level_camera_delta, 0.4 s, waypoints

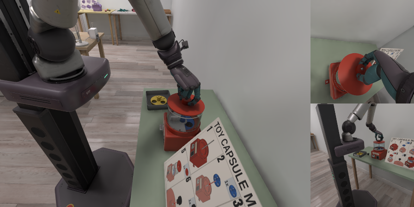R 130 340 466, 2 100 1, 75 -1 -66, 26, tips 15 26 124, 24 67 125, 6 67 125, -11 43 56, -22 42 51. Base. Camera 1293, 2 61 79, 100 -3 0

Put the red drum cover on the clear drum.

R500495500500500500486t502519494i498488497m500491497r501500500l500500500 B500500500
